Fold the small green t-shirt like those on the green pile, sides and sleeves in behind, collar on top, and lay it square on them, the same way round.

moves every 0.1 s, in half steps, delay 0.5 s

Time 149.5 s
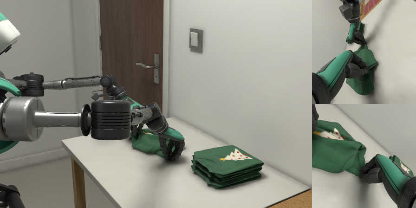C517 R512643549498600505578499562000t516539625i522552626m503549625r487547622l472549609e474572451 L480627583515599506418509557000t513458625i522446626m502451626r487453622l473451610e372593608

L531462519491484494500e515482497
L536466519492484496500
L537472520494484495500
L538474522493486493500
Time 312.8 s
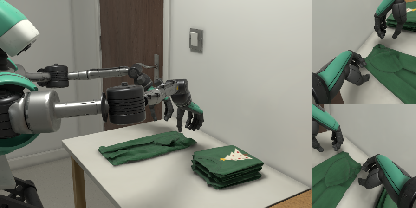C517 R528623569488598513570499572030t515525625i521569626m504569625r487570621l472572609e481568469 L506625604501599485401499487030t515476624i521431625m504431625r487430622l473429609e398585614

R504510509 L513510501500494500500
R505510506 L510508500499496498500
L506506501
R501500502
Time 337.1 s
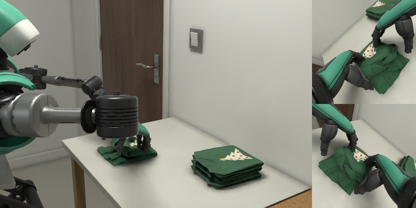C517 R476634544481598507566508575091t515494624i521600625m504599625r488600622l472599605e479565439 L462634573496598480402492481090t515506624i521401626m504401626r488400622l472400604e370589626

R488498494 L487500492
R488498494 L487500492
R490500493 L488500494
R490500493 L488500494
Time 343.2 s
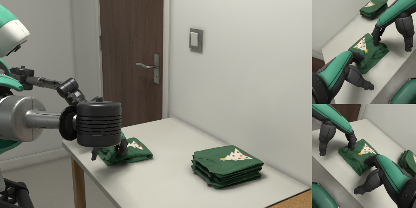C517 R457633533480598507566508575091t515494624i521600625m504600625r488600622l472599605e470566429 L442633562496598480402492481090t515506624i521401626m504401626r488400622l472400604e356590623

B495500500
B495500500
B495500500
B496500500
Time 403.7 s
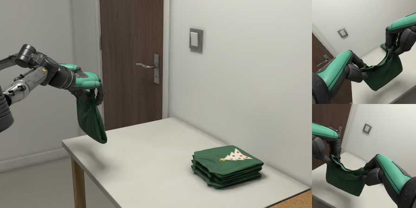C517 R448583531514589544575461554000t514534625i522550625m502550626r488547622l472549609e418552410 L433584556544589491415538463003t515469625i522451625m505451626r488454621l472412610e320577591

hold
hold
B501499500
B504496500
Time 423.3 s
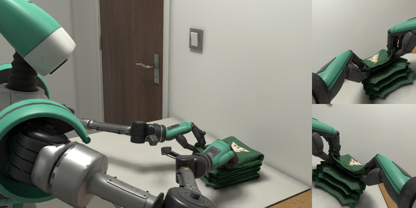C517 R553626504544569558557429541001t514535625i521550626m504551627r487549622l472551609e513593383 L539625531572569504433571477003t515468625i522449626m505450626r488452622l472412610e411612561

Rt499482500i500503500l501504499 Lt499517500
Rt499483500i500501500r500504500 Lt499515500m500498501
Rt499485500 Lt499514500
Rt499486500 Lt499513500m500501500
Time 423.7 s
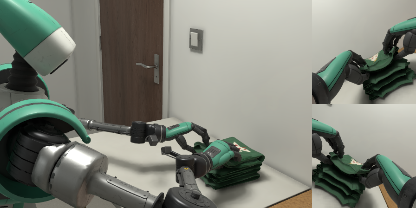C517 R553625504544569558557429541038t516523624i521577625m504576626r487575622l472578610e514593383 L539624531572569504433571477039t516478624i521423625m504423626r487421623l473420610e411612561

Rt498486500 Lt499513500i500501500
R502504499 L500506500t498513500
Rt498487501 L500504500
R502504499 Lt498512501
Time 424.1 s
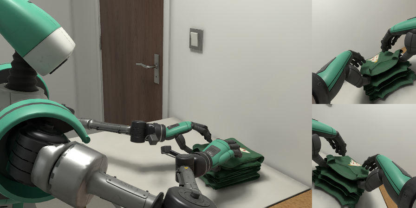C517 R553625504544569558557429541050t516515623i521580625m504580625r487580622l473582609e514593383 L539624531572569504433571477050t516485623i521420625m504420626r487420622l473418610e411612561

R502504499 L501504502
R503504500 L501504502
R503502500t497490500 L501504502t498510500
R502502499 L501504502
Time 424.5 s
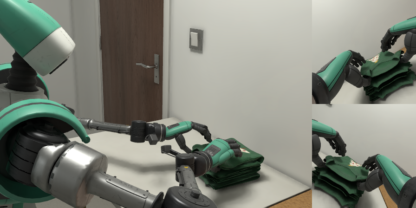C517 R553624504544569558557429541052t516513624i521580625m504580625r487580622l473582609e514593383 L539624531572569504433571477051t516487624i521421625m504421625r487420622l473418610e411611561

R502500499 L500502503t497509500e501492504
R502500499t497493500 L500502503t497508500
R502500499 L502500503t497507500
R503500498t497495499
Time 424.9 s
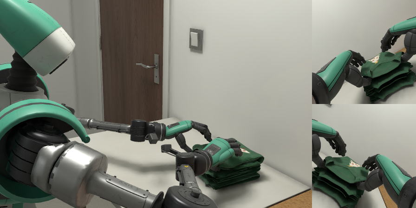C517 R553624504544569558557429541053t516512625i521580625m504580625r487580622l473582609e514592383 L539623531572569504433571477052t516488625i521421625m504421625r487420622l473418610e412611561

R504498499t497496499 L500500503t497505499
Rt497498499 L500500503t497504499
Rt498500500 L501500504t498503499
R502500499t499501500 Lt498502500
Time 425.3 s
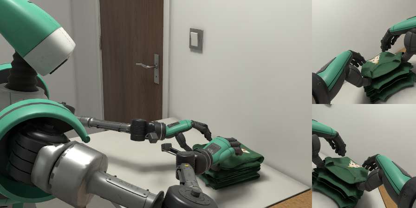C517 R553623504544569558557429541055t515510625i521580625m504580625r487580622l473582609e514592383 L539623531572569503433571477053t515489625i521421625m504421625r487420622l473418610e412610562

R500500497t499502500 L498502504t498501500
R498500497t500502500 L496502501t499500500
R494500495t500503500 L492502499t499500500
R491498494t501503500 L490500497t499500500
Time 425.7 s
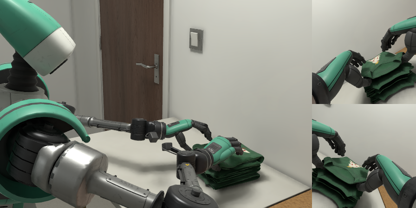C517 R554623504544569557557429541056t513509624i521580625m504580625r487580622l473582609e514592382 L539622531572569503433571477054t514490624i521421625m504421625r487420622l473418610e412610562

R490498493t502503500 L488500497
R489500491 L486498495
R486500491 L485500496t500501500
R486500491 L485500496
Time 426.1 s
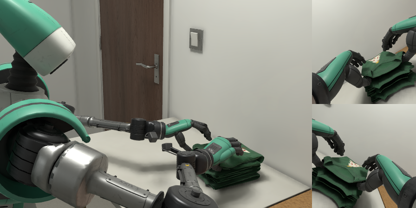C517 R554623503544569557557429541054t513511624i521580625m504580625r487580622l473582609e513592382 L538622531572569504433571477051t514487624i521421625m504421625r487420622l473418610e411610562

R486500491 L484500495
R486500491 L484500495t501501500
R487500489 L484500495
R485500489 L484500495
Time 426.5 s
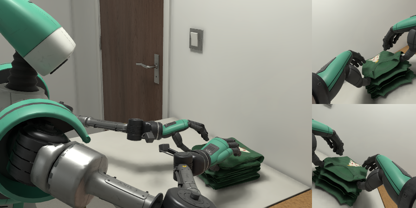C517 R551623502544569557557429541051t515514624i521580625m504580625r487580622l473582609e513592380 L535622530572569504433571477051t514487624i521421625m504421625r487420622l473418610e409610563

R482498488 L483498493t501499500
R482498488e499494491 L483498493
R485498489e499492491 L483496493
R486498491 L484498495
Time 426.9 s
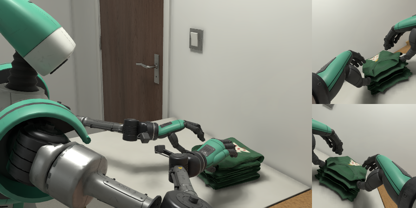C517 R548623499544569557557429541051t515514624i521580625m504580625r487580622l473582609e512592377 L532622529572569504433571477051t514487624i521421625m504421625r487420622l473418610e406610563

R487498492 L486496495
R487498492 L488498494
R489496491 L489496495
R490494493 L489494498
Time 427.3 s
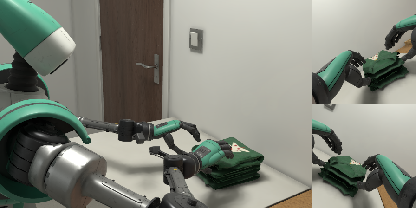C517 R544622497544569557557429541051t515514624i521580625m504580625r487580622l473582609e511591375 L528622528572569504433571477050t515486624i521421625m504421625r487420622l473418610e404610564

R488492494 L489494498
R491492494 L492494499
L496496498
R499498498 L499498498
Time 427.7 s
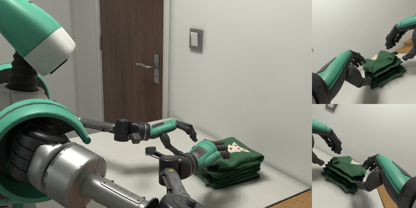C517 R542622495544569557557429541051t515514624i521580625m504580625r487580622l473582609e510591373 L526622527572569504433571477050t515486624i521421625m504421625r487420622l473418610e402609564

hold
hold
R499486498497502502500t500494500i500506500m500506500r500506500l500506500 L497488500500500503500t500505500i500494500m500494500r500494500l500494500e506486508
R499472496496502505500t500488500i500511500m500512500r500511500l500509499 L497474502497498507500t500511500i500488500m500488500r500488500l500489498
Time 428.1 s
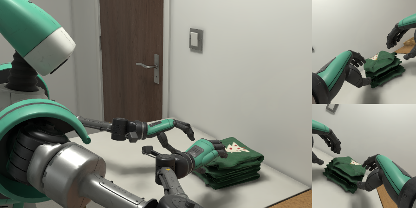C517 R540620494544569557557429541051t515514624i521580625m504580625r487580622l473582609e510590372 L524620526572569504433571477050t515486624i521421625m504421625r487420622l473418610e400609565

R500464493495502506500t500484500i500516500m500516501r500515500l500511497 L496468505497498510500t500516500i500484500m500484500r500484500l500487496
R501466494493502507500t500484500i500517500m500517500r500514500l500512496 L497470502497498510500t500517500i500484500m500483500r500486499l500488495
R504468495493504510500t500484498m500515500r500516500l500512495 L498470504497498510500t500516499i500485499m500484500r500487500l499488494
R504470495493504510500i500507499m500510500 L499472506497498512500r500492500
R504470495493504510500t500495499i500504499l500505497e506470501 L500472507495498514500r500494500
R506472495491502511500 L502474506496498515500r500496500
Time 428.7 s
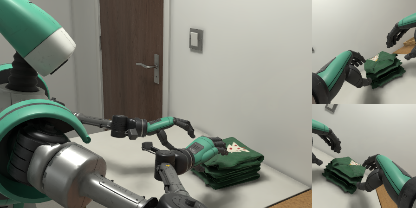C517 R540616493543572555560432542073t515503625i521591626m504591625r487591622l473591608e510588371 L523616527569572503430567475071t515496624i521410625m504410625r487409622l473408608e402605567

R509472496491502511500 L503474508496498515500
R513474498489502513500 L506474508496498515500
R514474499489502513500 L509474513496498515500
R517474500491502514500 L511476515496498518500
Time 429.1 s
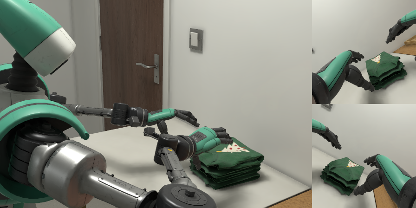C517 R541610492538578550566439544096t515488623i521604625m504606626r487606622l472602603e512582371 L523611528562578502425560472096t515511623i521395624m504394625r487396622l472396602e404601568

R521474502489504515500l499504498 L513476515494498519500
R524474502489504515500 L516476515494498519500
R524476502487502517500 L518476519494498519500
R527478503487502517500 L521476519495498521500
